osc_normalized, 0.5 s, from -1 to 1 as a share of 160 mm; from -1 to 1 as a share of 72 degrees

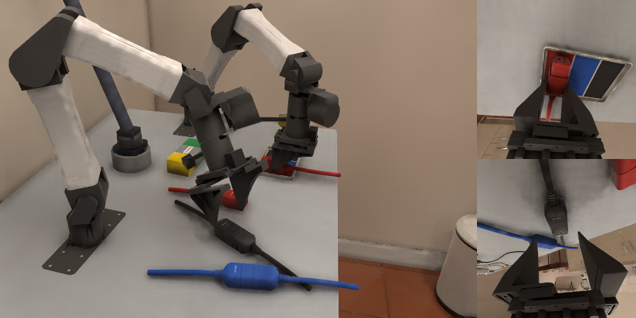R 329 -219 868, 46 -24 -86, 46 89 -1, 75. L 372 72 829, -1 -1 -100, 4 100 -1, 29. Camera 523 -865 1358, -23 85 -48, 96 27 2

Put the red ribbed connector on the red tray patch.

[0.012, 0.005, -0.038, 0.003, -0.007, 0.001, -1.00, 0.000, 0.000, 0.000, 0.000, 0.000, 0.000, 0.49]
